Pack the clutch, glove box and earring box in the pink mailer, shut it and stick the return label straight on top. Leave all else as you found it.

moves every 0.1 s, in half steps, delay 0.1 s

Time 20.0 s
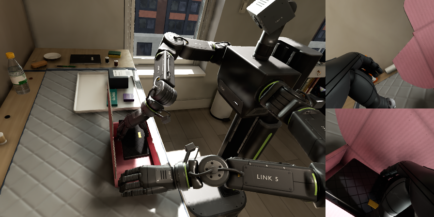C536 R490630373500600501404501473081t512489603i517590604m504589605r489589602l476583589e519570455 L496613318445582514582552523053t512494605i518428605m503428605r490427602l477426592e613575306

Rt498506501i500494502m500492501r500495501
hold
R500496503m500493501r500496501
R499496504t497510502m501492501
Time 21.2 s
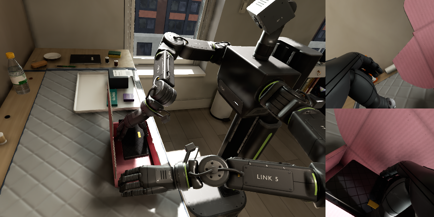C536 R490630374500600500404500473081t512489603i518589604m503588606r489589603l476583589e519571456 L496613318445582514582552523053t512494605i518428605m503428605r490427602l477426592e613575306

R499570504488500496500t498508501r501496501
R499578504486500495500t497510501m500492500r501495501e493550507
R499580504488500496500e495548507
R499570504490500498500t497509501e498542506
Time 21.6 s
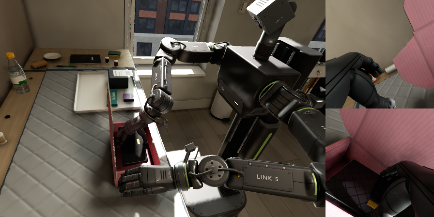C536 R489641374502600494404500473081t513489603i517590604m503589606r489589602l476583589e517578457 L496613318445582514582551523053t512494605i518428605m503428605r490427602l477426592e613575306

R500556503491500499500t497507501i500494502m501492501e500534500
R500540503t497509501i500493502m501491501e501528498
R500530503t497522503i500487504m501488501r500493502
R502522504t499511502i500494502m500494501r500497501
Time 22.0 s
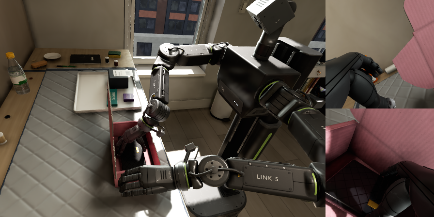C536 R489652374503599489404500473081t513488602i518589604m503589605r489589602l476583589e517584458 L496613318445582514582552523053t512494605i518428605m503428605r490427602l477426592e613575306

R502514504t501500500i500501500m500501500r500501500
Rt501499499i500502499m500502499r500502499l500501500
Rt500498499i500502499m500502499r500502499l500502499
Rt500498499i500501499m500502499r500502499l500502499
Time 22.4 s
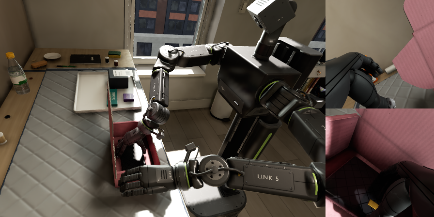C536 R489655374503599488404500473081t513487602i518592603m503591605r489591602l476583589e517586458 L496612318445582514582552523053t512494605i518428605m503428605r490427602l477426592e613575306

Rt500498499i500502499m500502499r500502499l500503499
R502498501t500493496i500509494m500509494r500509494l500508495
Rt500490493i500510492m500509493r500510494l500512491
Rt498493495i500507495r500508495l500511492
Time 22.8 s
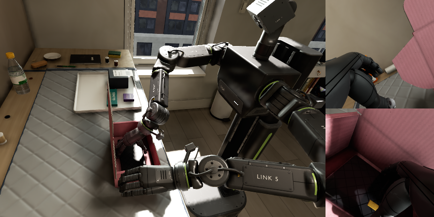C536 R489655374503599488404500473081t513483600i518596601m503595603r489595600l477586587e517586457 L496613318445582514582552523053t512494605i518428605m503428605r490427602l477426592e613575306

Rt499498498i500502498m500503498
R502486504t500501501i500500501
R505462503i500499501m500501500l499503497
R507432505l499503497
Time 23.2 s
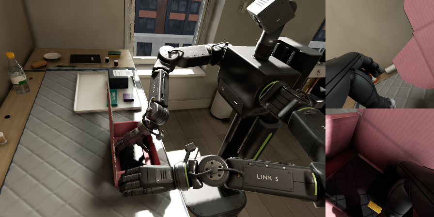C536 R489655374503599488404500473081t512476596i518602596m503602598r489602595l477596580e517586457 L496613318445582514582552523053t512494605i518428605m503428605r490427602l477426592e613575306

R508406503e497444508
R508392510
R504388522
R493408551t500505503i500494504m500495504r500494504l500489508
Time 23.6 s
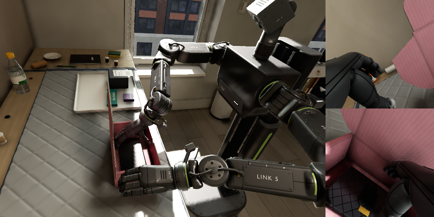C536 R490641374503599488404500473081t513477596i518602597m503602598r489603595l477596580e516577460 L496613318445582514582552523053t512494605i518428605m503428605r490427602l477426592e613575306

R481440587t500511506i500488507m500489507r500488507e486460583
R469472615t500512506i500487507m500488506r500487506e485476609
R462492632t500509504i500487505m500487504r500487504l500496502e490484620
R461500636i500490503m500489502r500490501l500497502
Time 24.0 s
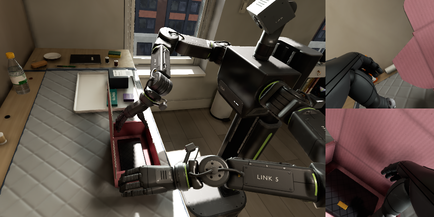C536 R487628386503599488404500473081t513486601i518592603m503593604r489592601l477586587e514569473 L496613318445582514582552523053t512494605i518428605m503428605r490427602l477426592e613575306

R461504636t500503502i500494501m500497501
R461504636t500507501m500496500l500502499
R461504636t500506501i500496501m500498500l500499500e519506616
R459504635t500502501i499500500m500499500l500499500e526502609
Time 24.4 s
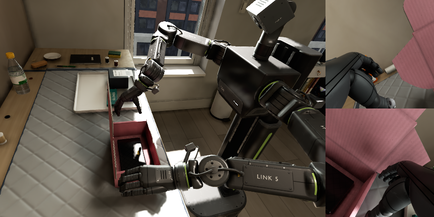C536 R480629409503599488404500473079t512491604i518582605m503584605r489582602l477583588e514569495 L496613318445582514582552523053t512494605i518428605m503428605r490427602l477426592e613575306

R456506633503502500500t500502500i500501500m500499500l500501499
R449510628504504501500t500507501i500497500m500497500l500501500
R443516624509504501500t501521502i500489501m500493500l500500501
R436520619510506502500t500501500i500499500m500499500l500502499e524512553
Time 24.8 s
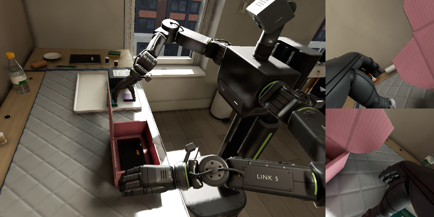C536 R472630432503599489404500473071t513497605i518581606m503581605r489582602l477584588e520570514 L496612318445582514582552523053t512494605i518428605m503428605r490427602l477426592e613575306

R433524617510506502500t500494498i500505499m500503500l500498501e520510541
R431524616510506502500m500504500e518510534
R431522613510506502500l500498501e515512528
R440520600510506502500
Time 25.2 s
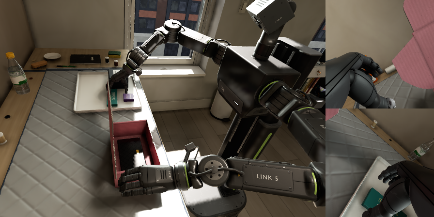C536 R460634453502600494403500476069t513499605i518580605m503581605r489582602l476583588e524573523 L496613318445582514582552523053t512494605i518428605m503428605r490427602l477426592e613575306

R452516579509504504500t500499500
R471510553
R485504529503502502500
hold
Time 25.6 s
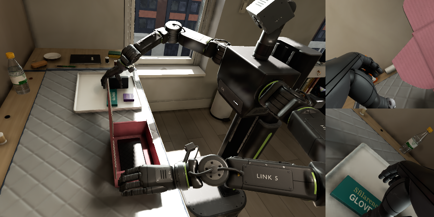C536 R451637468500600499402500479072t513497604i518581605m503582605r489582602l477582589e525575526 L496613318445582514582552523053t512494605i518428605m503428605r490427602l477426592e613575306

hold
hold
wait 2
R503498500
R502498497
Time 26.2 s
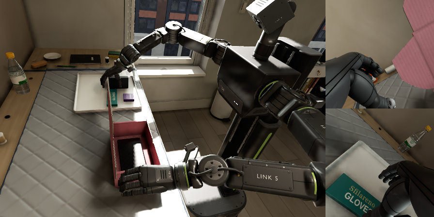C536 R450637469500600500402500480072t513497604i518581605m503582605r489582602l477582589e526575526 L496612318445582514582552523053t512494605i518428605m503428605r490427602l477426592e613575306

hold
hold
hold
R502520501
R502540501
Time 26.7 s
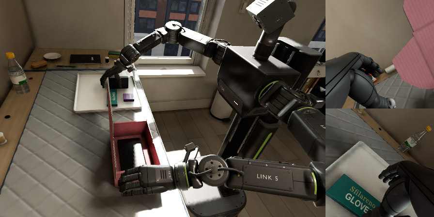C536 R450637469500600500402500480072t513497604i518581605m503582605r489582602l477582589e525575526 L496613318445582514582552523053t512494605i518428605m503428605r490427602l477426592e613575306

R502558501
R501560498
R503556500e490520486
R502546501t500504500i500497500m500498500r500496500l500501500
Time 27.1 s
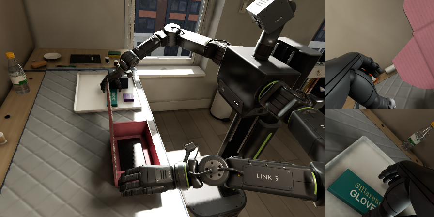C536 R450646469500600500402500480072t513497604i518581605m503582605r489582602l477582589e524578525 L496613318445582514582552523053t512494605i518428605m503428605r490427602l477426592e613575306

R502538501t500506500i500494500m500495500r500494500l500499500
R502532501t500506500r500494500l500498501
R503522500t500505500i500494500m500495500r500494500l500495502
R502510501t500506500i500494500m500495500r500494500l500495502
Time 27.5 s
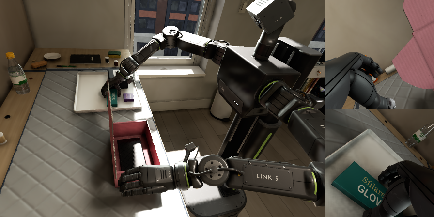C536 R450653469500600500402500480062t513502604i517576605m503578605r489577602l477580590e523581523 L496612318445582514582552523053t512494605i518428605m503428605r490427602l477426592e613575306

Rt500505500i500494500m500495500r500494500l500495501
Rt500505500i500495500m500495500r500495500l500495500
Rt499500500i501500500m500495500r500500501l500496500
R502496501i500501500m500495500r500501500l500499499
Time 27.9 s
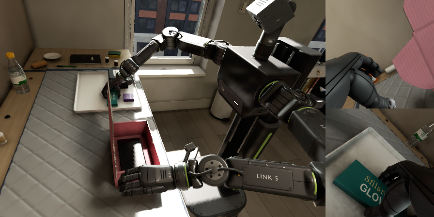C536 R450655469500600500402500480053t513506604i517571605m503572605r489571602l477572593e523582523 L496612318445582514582552523053t512494605i518428605m503428605r490427602l477426592e613575306

R502476501t500503500i500498500m500500499r500499500l499499499
R503452500t501509500i500496500m500500499r500499500l499499498
R509432491t501514500i500493500m500498500r500498500
R516422477500498500500t501514499m500497500e503466502
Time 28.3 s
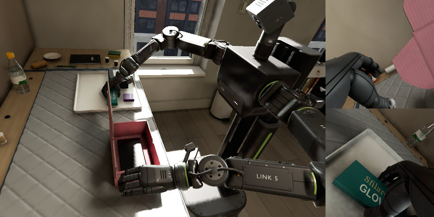C536 R450652469500600500402500480052t513506604i518571605m503571605r489571602l477567594e523581524 L496613318445582514582551523053t512494605i518428605m503428605r490427602l477426592e613575306

R534428448500496500500i500492500m500496500l500500499e497462490
R552436422500494500500m500495499r500498500
R564444401500492500500t500511499
R570448393500492500500r500498500
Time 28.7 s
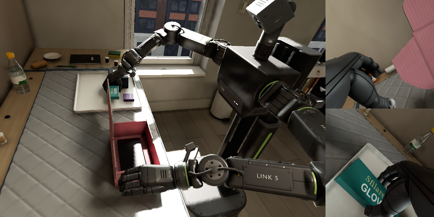C536 R455639461500600500402500478050t513508605i518571605m503571605r489569602l477566591e524575523 L496612318445582514582552523053t512494605i518428605m503428605r490427602l477426592e613575306

R569452387e476472444
R567462383498494499500t501511499i499490499m500499500e472474432
R560474376e470476418
R555484373r500498500
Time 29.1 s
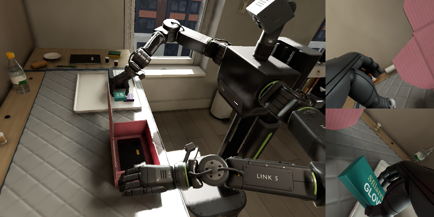C536 R466631442499600500403500474049t513509604i518571606m503568605r489567602l477566591e520570515 L496613318445582514582552523053t512494605i518428605m503428605r490427602l477426592e613575306

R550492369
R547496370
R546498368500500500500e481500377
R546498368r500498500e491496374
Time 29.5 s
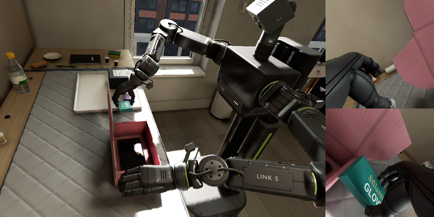C536 R475629419500600500404500473049t513509604i518571605m503568605r489566602l477566591e515568498 L496613318445582514582551523053t512494605i518428605m503428605r490427602l477426592e613575306

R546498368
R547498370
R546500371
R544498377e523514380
